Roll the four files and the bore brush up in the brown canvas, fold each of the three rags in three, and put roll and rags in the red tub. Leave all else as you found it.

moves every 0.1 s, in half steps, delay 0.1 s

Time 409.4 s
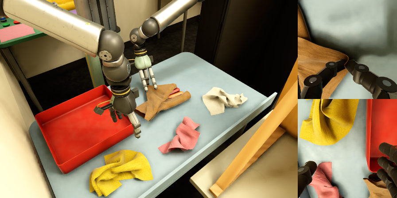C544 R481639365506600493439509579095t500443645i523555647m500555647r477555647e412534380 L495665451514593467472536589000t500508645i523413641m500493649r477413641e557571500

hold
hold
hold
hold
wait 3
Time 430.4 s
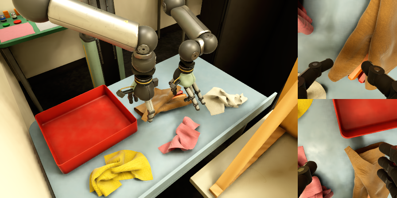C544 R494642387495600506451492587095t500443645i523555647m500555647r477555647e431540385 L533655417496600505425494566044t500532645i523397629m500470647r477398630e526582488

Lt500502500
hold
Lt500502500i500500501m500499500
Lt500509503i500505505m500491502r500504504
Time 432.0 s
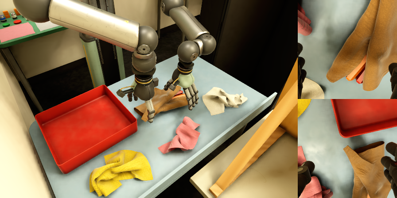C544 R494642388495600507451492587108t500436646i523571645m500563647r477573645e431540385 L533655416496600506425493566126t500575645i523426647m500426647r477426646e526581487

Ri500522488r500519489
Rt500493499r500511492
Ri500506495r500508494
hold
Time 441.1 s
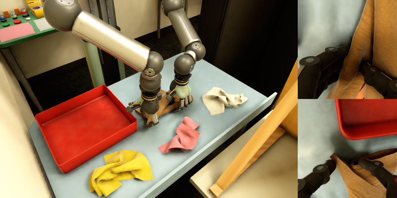C544 R498664391494599508443490582034t500473645i523602629m500525646r477602629e442551394 L531669416497600504427495569020t500525644i523494647m500487646r477481646e526585493

hold
hold
hold
hold
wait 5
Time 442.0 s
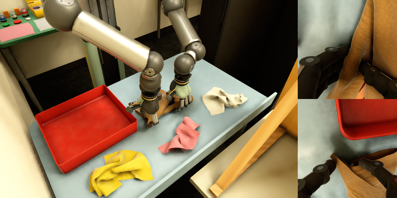C544 R498664391494599508443490582034t500473645i523602629m500525646r477602629e442551394 L531669416497600504427495569020t500525644i523494647m500487646r477481646e526585493

hold
hold
hold
hold
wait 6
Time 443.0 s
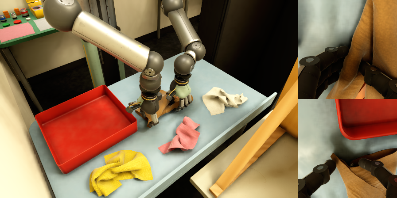C544 R498664391494599508443490582034t500473645i523602629m500525646r477602629e442551394 L531669416497600504427495569020t500525644i523494647m500487646r477482646e526585493

hold
hold
hold
hold
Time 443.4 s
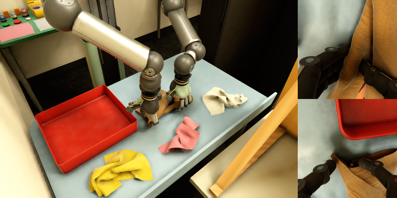C544 R498664391494599508443490582034t500473645i523602629m500525646r477602629e442551394 L531669416497600504427495569020t500525644i523494647m500487646r477482646e526585493

hold
hold
hold
hold
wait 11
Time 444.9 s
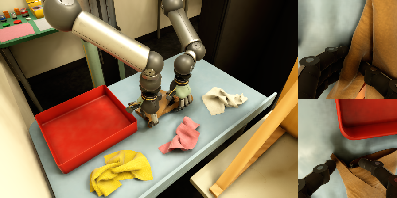C544 R498664391494599508443490582034t500473645i523602629m500525646r477602629e442551394 L531669416497600504427495568020t500525644i523494647m500487646r477482646e526585493

R501498503t500502500m500499500
R502496501500498500500t500505500m500496500
R502496501
R504496501500496500500t500505500m500496500
R504496501t500505500m500496500
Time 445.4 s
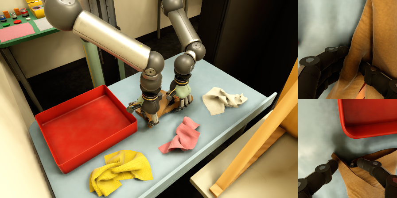C544 R498664391494599508443490581028t500477645i523602629m500522646r477602629e442551394 L531669416497600504427495568020t500525644i523494647m500487646r477482646e526585493

R503496502501498498500t500505500m500496500
R502496501501498498500t500505500m500496500
R502496501500498500500t500505500m500496500
Rt500505500m500496500
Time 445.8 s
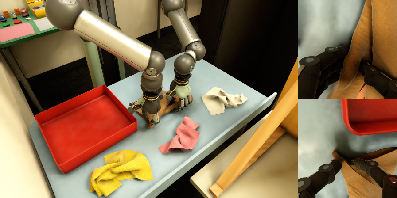C544 R499663390494599509441490580017t500483645i523602629m500518646r477602629e443551394 L531669416497600504427495568020t500525644i523493648m500487646r477482646e526585493

Rt500505500m500496500
Rt500505500m500496500
Rt500505500m500496500
Rt500505500m500496500
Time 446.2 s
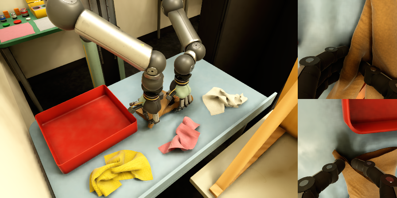C544 R500663390494599509440489580008t500487645i523602629m500514646r477602629e443550394 L531669416497600504427495568020t500525644i523493648m500487646r477482646e526585493

Rt500505500m500496500
Rt500504500m500496500
Rm500495500
Rm500495500
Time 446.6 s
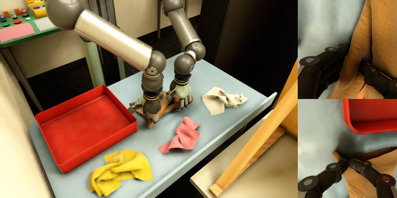C544 R500663390494599508440489580000t500493645i523602629m500509646r477602629e443550394 L531669416497600504427495568020t500525644i523493648m500487646r477482646e526585493

Rt500503499m500496498
Rt500507497i500494505m500492496r500494505
Rt500515493m500479489
Rt500524486i500494505m500467478r500494505
Rt500528482i500494505m500461471r500494505
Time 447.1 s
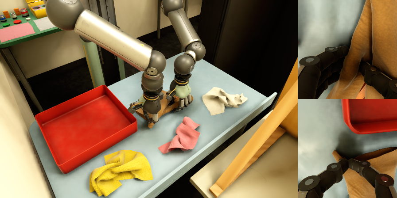C544 R500663390494599508441489580000t500494645i523600632m500507646r477600632e443550394 L531669416497600504427495568020t500525644i523493648m500487646r477482646e526585493

R501500498i500494505r500494505
R504502493503502502500t500526483i500493505r500493505
R509504489504504505500i500495503r500495503
R512504489506504506500
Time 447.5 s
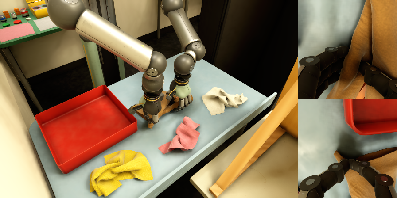C544 R500663390494599509441489580000t500496644i523593637m500507646r477593637e445551395 L531669416497600504427495568020t500525644i523493648m500487646r477482646e526585493

R507506493505504503500i500496502r500496502
R501508498i500494503r500494503
R497512501i500494504r500494504
R497512501i500494503r500494503
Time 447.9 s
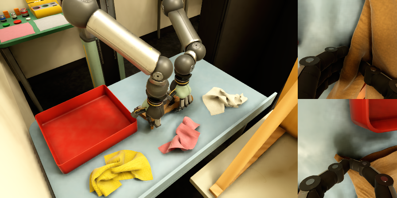C544 R502665387491599513444484581000t500496644i523586641m500507646r477586641e452552400 L531669416497600504427495568020t500525644i523493648m500487646r477482646e526585493

R498514503
R499514504i500499500r500499500
R498510503i500498501r500498501
R496506502i500497501r500497501
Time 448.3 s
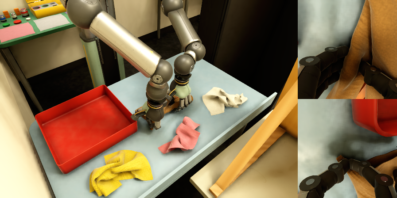C544 R502668387491599513444484581000t500496644i523580644m500507646r477580644e454554403 L531669416497600504427495568020t500525644i523493648m500487646r477482646e526585493

R496506502t500523485m500464475 Li500518491
Rt500525483m500461471
Rt500525484
hold
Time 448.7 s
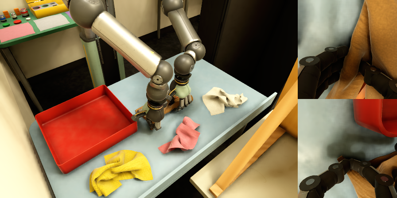C544 R502669387491599513444484581000t500497643i523577645m500507646r477579645e455554404 L531669416497600504427495568020t500525644i523493648m500487646r477482646e526585493

hold
hold
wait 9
R495506504
L501496503
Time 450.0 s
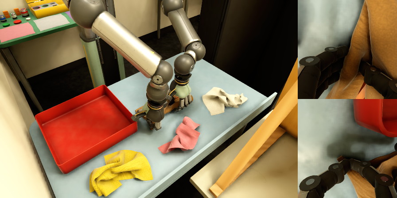C544 R502669387491599513444484581000t500497643i523577645m500507646r477578645e455554404 L531669416497600504427495569020t500525644i523493648m500487646r477482646e526585493

L502496504
L504496505
L507496507
R495506504t500524484 L509498508
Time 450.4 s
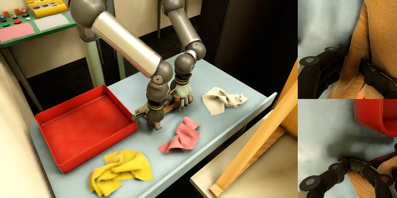C544 R502669387491599513444484581000t500497643i523577645m500507646r477578645e455554404 L532669416497600504427495569020t500525644i523493648m500487646r477482646e526585493

L512498510
L514498512
L514498514
L514498514
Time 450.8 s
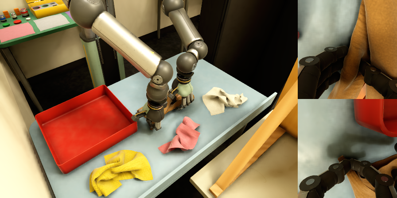C544 R502670387491599513444484581000t500498643i523577645m500508646r477578645e455554404 L534669417497600504427495568020t500525644i523493648m500487646r477483646e527585494

L516498515
L518498517
L516498515
R492506502 L516498515
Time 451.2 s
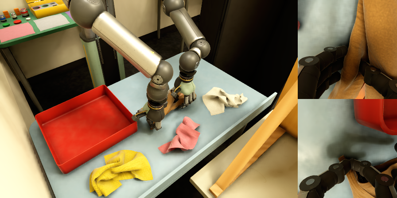C544 R503670387491599513443485581000t500498643i523577645m500508646r477578645e455554405 L537668420497600504427495568020t500524644i523492648m500487646r477484645e528586496

L516500513
L514500512
L511498512
L509498511
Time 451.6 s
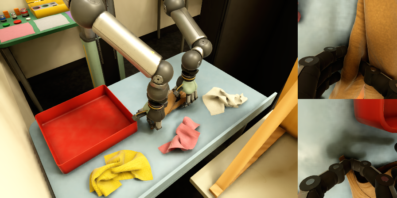C544 R503670388492599513443484581000t500498643i523577645m500508646r477578645e455554405 L539668421497600504427495568020t500524644i523492648m500487646r477484645e529586497

hold
hold
hold
hold
hold
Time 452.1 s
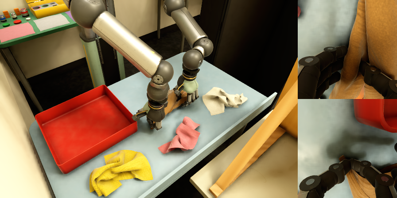C544 R503670388492599513443484581000t500498643i523577645m500508646r477578645e455555405 L540668422497600504427495568020t500524644i523492648m500487646r477484645e529587498

hold
L504500505
L506500506
L508500510
L509498511
L513500513
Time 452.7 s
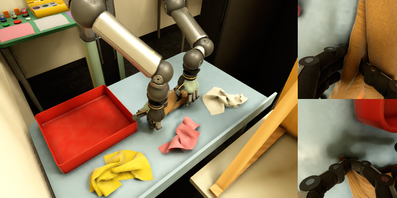C544 R503670388492599513443484581000t500498643i523577645m500508646r477578645e455555405 L541668423497600504427495568020t500524644i523492648m500487646r477484645e529587498

L514500514
L514500514
L514500514
L513500513
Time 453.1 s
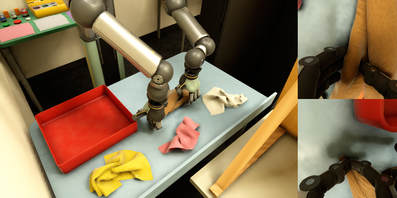C544 R503670388492599513443484581000t500498643i523577645m500508646r477578645e455555405 L542668424497600504427495568020t500524644i523492648m500487646r477484645e530587499

L511500512
hold
hold
hold
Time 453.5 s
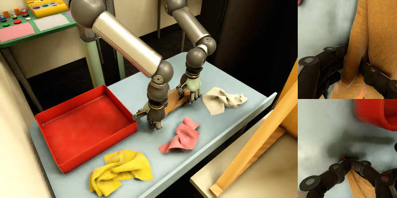C544 R503670388492599513443484581000t500498643i523577645m500508646r477578645e455555405 L543668425496600504427495568020t500524644i523491648m500487646r477484645e530587500

hold
hold
hold
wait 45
R491504499 L504502508
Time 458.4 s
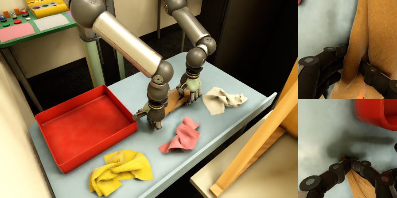C544 R503670388492599513443484581000t500498643i523577645m500508646r477578645e456555405 L543668425496600504427495568020t500524644i523491648m500487646r477484645e530587500

R493504503 L503502507
R495502504 L503500507
R498498506 L501500506
R500492507497500501500
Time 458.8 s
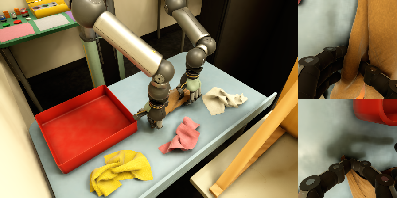C544 R504670389491599513443484581000t500497643i523577645m500508646r477578645e456555405 L544668425497600504427495568020t500524644i523491648m500487647r477484645e530587500

R503482509
R502472508497500498500
R502468511495500497500i500501500m500461472
R499468509493498496500t500515490i500507497m500471481r500506497
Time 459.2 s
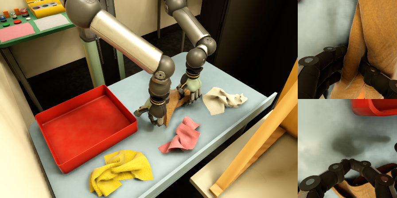C544 R505666390492599511443487581000t500497643i523577645m500507646r477578645e453553402 L544668425497600504427495568020t500524644i523491648m500487647r477484645e530587500

R499470509494496494500t500503497i500514492m500487493r500514492
R497474508496496495500t500489501i500517490m500504500r500521487
R497480508495496497500t500485501i500516489m500511501r500515491
Rt500484501i500513490m500514502r500510493
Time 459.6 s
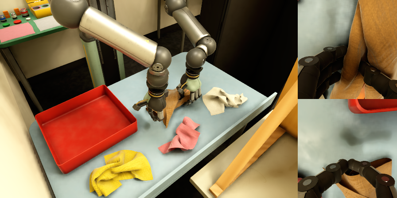C544 R505660391495600506441492580000t500491644i523592637m500508646r477594636e446550395 L544668425497600504427495568020t500524644i523491648m500487647r477484645e530587500

R498496503t500485501m500514501r500506495
Rt500487500m500512500
hold
Rr500504496
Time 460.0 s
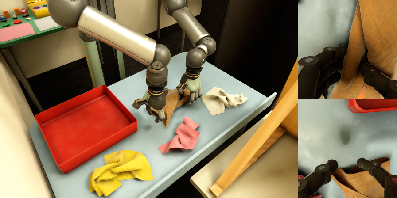C544 R505659392496600505440493580031t500475645i523602629m500524647r477599632e445549394 L544668425497600504427495568020t500524644i523491648m500487647r477484645e530587500

hold
Rt500499500
Rr500503498 L497498501
Rt500501501m500499500
R499498502r500503497
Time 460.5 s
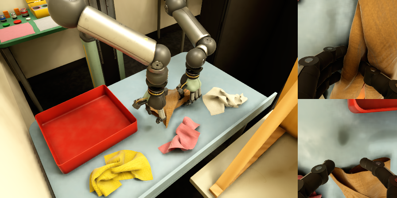C544 R505659392496600505440493580038t500471645i523602629m500527647r477600632e445549394 L544668425497600504427495568020t500524644i523491648m500487647r477484645e530587500

Rt500501500
Rr500501499
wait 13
Lt500476491i500518492m500513495r500508497
Lt500480493i500516493m500511496r500506498
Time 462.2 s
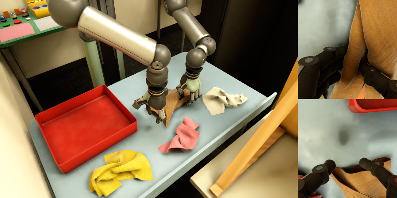C544 R505659392496600505440493580036t500472645i523602629m500526647r477603629e445549394 L544668425497600504427495568020t500524644i523491648m500487647r477484645e530587500

L499496502t500482494i500513494m500509496r500505498
L499494502t500490497i500501496m500501498r500499499
R499496502500496500500 L499490502t500496500i500491498m500495500r500496501
R501494503499492497500 L499482502t500503501i500484499m500489500r500492501
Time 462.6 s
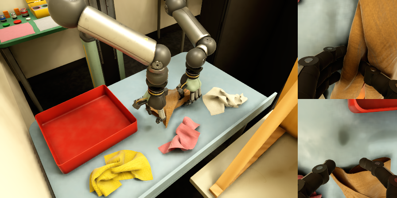C544 R505659392496600505440493580036t500472645i523602629m500526647r477603629e445549394 L544668425497600504427495568020t500524644i523491648m500486646r477483645e530587500

R502492501498486496500 L501470503t500501501i500487499m500492500r500496501
R503490499496478495500 L501460503t500505501i500490500m500492500r500494501
R506488499494474494500e506480492 L501458503t500502500i500497500m500497500r500498500
R506490499493472496500e504482493 L502460504t500505500i500496500m500495500r500495500e468504486
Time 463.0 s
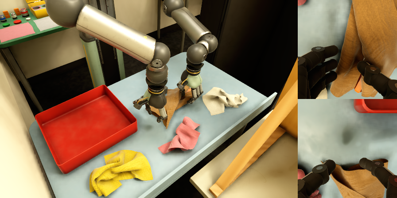C544 R505658391498600504432496573036t500472645i523602629m500526647r477603629e444548393 L544662425497600504427495568030t500525645i523476646m500477646r477477647e527588499

R507494500493472496500 L502466508500502500500t500503500m500498500r500498500e461506491
R506498502495476497500 L500474514t500506500i500495500m500495500r500495500e463508495
R504496501497482498500 L502482516500502500500t500506500i500494500m500495500r500495500e473506501
Lr500495500e482508509
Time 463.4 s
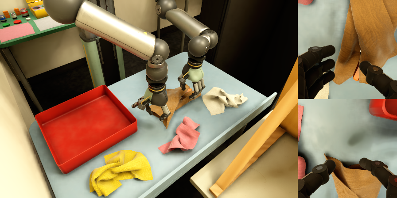C544 R507657391501600499419501558036t500472645i523602629m500526647r477603629e445545392 L545655426497600503428495569039t500529645i523472646m500472647r477473647e519589498

L499496504e490508515
R499500502 Li500499500e491510518
Le493508517
L499498502e496508517
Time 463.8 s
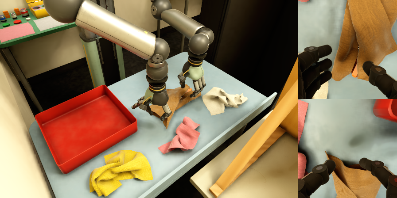C544 R508657391501600498416502555036t500472645i523602629m500526647r477603629e445544392 L545655428496600504428495569047t500533645i523468646m500468647r477468647e514592501

Le497508515
hold
Le500506514
L501498503499502497500t500501500i500499500m500499500r500499500
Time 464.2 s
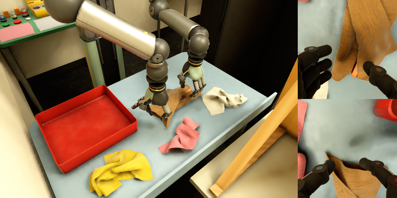C544 R508657391501600498416502555036t500472645i523602629m500526647r477603629e445544392 L545654428496600504428495569048t500534645i523468646m500468647r477468647e512593504

R503498502498492499500 L499492516499504497500t500502500i500498500m500498500
R508498503497482498500 L496484531497508498500t500501500i500499500m500499500
R511496502495478497500 L493482543496512499500t500503500i500498500m500497500r500498500
R511496502495476497500 L492482548497516498500t500501500i500499500m500499500r500499500e472512539
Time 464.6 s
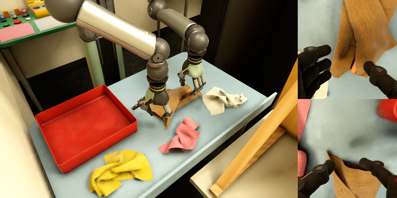C544 R508657391501600498414502551036t500472645i523602629m500526647r477603629e445544392 L545653429498600503430496571049t500534645i523467646m500467647r477467647e509595509

R511498502495476497500 L491486547497518498500t500503500i500497500m500497500r500497500e475512538
R512500503497478498500 L489488546497518498500t500501500i500499500m500499500r500499500e473508533
R512498503496478499500 L488492540498518499500t500504500i500496500m500496500r500496500e475506524
R509498504496478499500 L487494534500518500500t500501500i500499500m500499500r500499500e478504519
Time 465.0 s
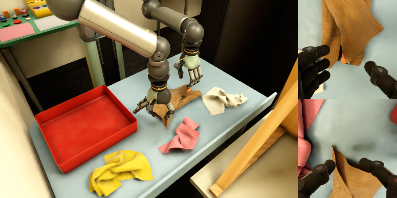C544 R511657391505600495406506533036t500472645i523602629m500526647r477603629e447543392 L543650440499600500440500580053t500536645i523465646m500465646r477465647e502597517

R511500505496476499500 L486496529500520500500t500504500i500496500m500496500r500496500e480502513
R511500505497474501500 L485498523501522498500t500501500i500499500m500499500r500499500e483500511
R512500508497472501500 L482500524501526498500t500504500i500496500m500496500r500496500e484500509
R512500508497472501500 L483498522500528500500t500501500i500499500m500499500r500499500
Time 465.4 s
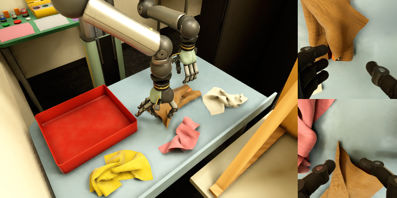C544 R514657391506600493401507515036t500472645i523602629m500526647r477603629e450542394 L540649447500600500453500588059t500539645i523462646m500462646r477463647e497598522

R512502508497472501500 L484498521500528500500t500504500i500496500m500496500r500496500
R512502508497474501500 L486500517500526500500t500501500i500499500m500499500r500499500
R507502504499480502500 L490500515500522500500t500504500i500496500m500496500r500496500
R505500503499486502500 L493498510500514500500
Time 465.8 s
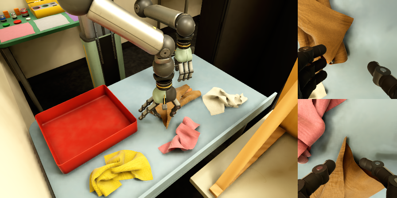C544 R516658393507599492400506497036t500472645i523602629m500526647r477603629e453541395 L537649450500600499470501596063t500541645i523460646m500460646r477460647e492598524

L497498505500508500500t500503500
R501498503
hold
hold
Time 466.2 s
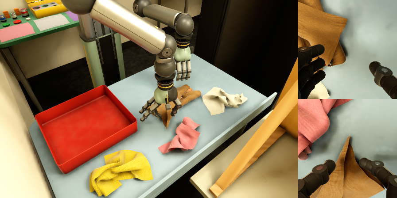C544 R518658393506599492401505488036t500472645i523602629m500526647r477603629e455540396 L536649452500600499480501598068t500543645i523457646m500457646r477458647e491598524

hold
hold
hold
R496498502
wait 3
Lt500502500i500498501m500499500r500498500
Lt500508502i500485501m500493502r500487501
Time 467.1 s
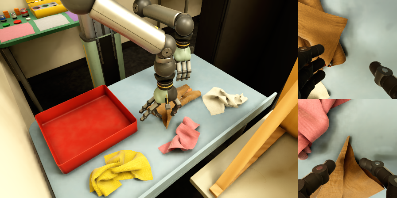C544 R517658393506599492401505488036t500472645i523602629m500526647r477603629e454540396 L536649452500600499480501598069t500544645i523457646m500457646r477457647e491598524

Lt500518503i500470498m500482502r500471499
Lt500526501i500453489m500474500r500452489
Lt500522499m500477498r500459486
Lt500515498i500476488r500470484
